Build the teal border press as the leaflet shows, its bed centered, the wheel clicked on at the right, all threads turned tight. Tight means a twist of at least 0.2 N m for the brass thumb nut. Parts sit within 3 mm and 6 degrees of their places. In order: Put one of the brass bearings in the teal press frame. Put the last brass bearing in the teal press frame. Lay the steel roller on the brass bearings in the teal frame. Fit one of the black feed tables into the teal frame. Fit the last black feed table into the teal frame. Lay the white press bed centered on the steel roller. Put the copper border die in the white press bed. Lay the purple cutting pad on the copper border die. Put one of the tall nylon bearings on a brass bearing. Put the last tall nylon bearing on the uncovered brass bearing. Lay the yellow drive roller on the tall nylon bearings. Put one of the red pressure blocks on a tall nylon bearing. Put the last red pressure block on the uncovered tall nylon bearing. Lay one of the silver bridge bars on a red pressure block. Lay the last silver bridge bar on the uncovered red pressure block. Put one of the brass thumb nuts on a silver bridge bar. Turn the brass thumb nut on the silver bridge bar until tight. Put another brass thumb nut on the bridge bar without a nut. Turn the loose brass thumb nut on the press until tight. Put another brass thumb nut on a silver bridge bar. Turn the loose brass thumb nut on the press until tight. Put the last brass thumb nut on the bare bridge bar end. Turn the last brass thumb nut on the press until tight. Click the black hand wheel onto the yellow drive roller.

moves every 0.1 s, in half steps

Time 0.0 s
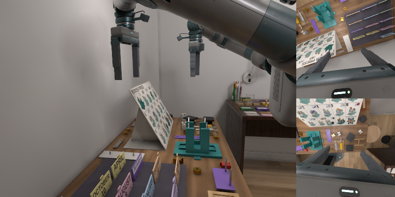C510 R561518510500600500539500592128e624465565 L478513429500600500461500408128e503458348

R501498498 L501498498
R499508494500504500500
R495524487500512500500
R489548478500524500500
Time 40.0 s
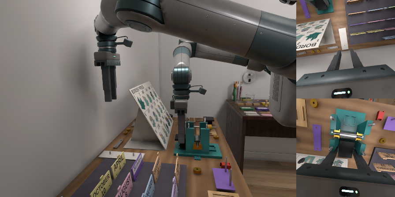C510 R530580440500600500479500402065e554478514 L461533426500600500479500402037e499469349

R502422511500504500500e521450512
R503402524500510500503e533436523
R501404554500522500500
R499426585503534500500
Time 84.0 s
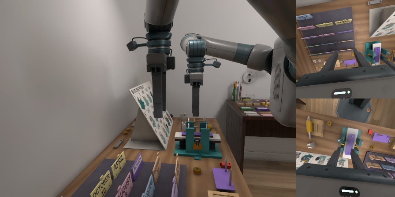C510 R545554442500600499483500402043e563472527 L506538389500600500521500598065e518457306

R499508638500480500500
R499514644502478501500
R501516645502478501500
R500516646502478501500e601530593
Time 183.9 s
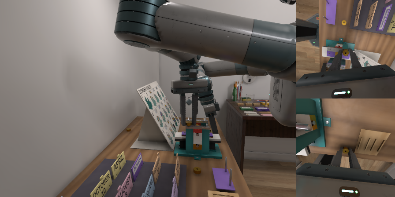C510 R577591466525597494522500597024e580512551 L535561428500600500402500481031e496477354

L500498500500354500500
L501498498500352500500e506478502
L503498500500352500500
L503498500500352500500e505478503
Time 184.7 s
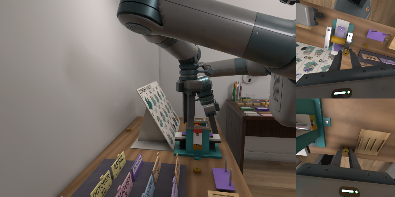C510 R577591466525597494522500597024e580512551 L535561428500600500528500404031e498470355

L501498498500354500500
L503498500500352500500e508474506
L503498500501352498500
L503498500501352498500e509474504
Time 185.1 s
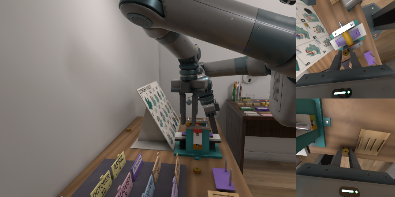C510 R577591466525597494522500597024e580512551 L535561428500600500590500456031e500466356

L501498498500352500500
L501498498500352500500e511472508
L501500498500352500500
L503498500500352500500e511472508
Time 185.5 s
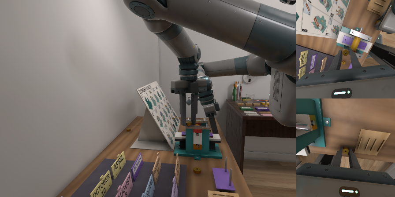C510 R577591466525597494522500597024e580512551 L535561428500600500593500537031e502461357

L503498500500354500500
L503498500500354500500e515468510
L501498498500352500500
L501498498500352500500
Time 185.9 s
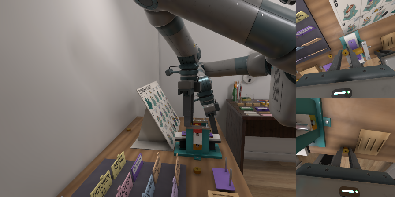C510 R577591466525597494522500597024e580512551 L535561428500600500535500594031e504456358

L501498498500352500500e516468511
L503498500500352500500
L503498500500352500500e520462517
L503498500500368500500
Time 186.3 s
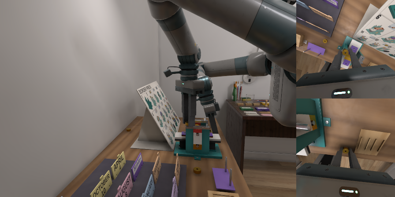C510 R577591466525597494522500597024e580512551 L535560428500600500454500589031e507451360

L501498498500446500500
L501500498500534500469
L501500498500604500500e482530487
L501500498500634500500
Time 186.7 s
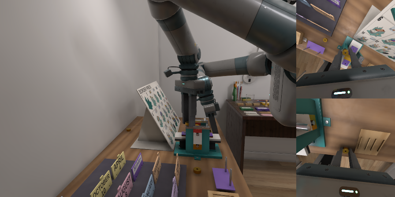C510 R577591466525597494522500597024e580512551 L535561428500600500468500595031e507451360

L501498498502644501500
L501498498502646501500e482536487
L500498500502648501500
L500498500502648501500
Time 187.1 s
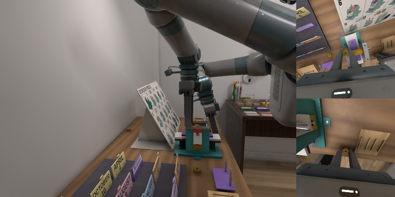C510 R577591466525597494522500597024e580512551 L535561427500600499548501588024e504456358

L502498501502648501500e484536489
L502498501502648501500
L502498501502648501500e487532491
L502498501502648501500
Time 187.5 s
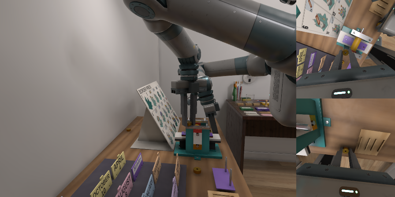C510 R577591466525597494522500597024e580512551 L535561427500600499594500533024e502461357

L502498501502648501500e489530492
L502498501500646500500
L502498501500646500500e489528492
L502498501500648500500
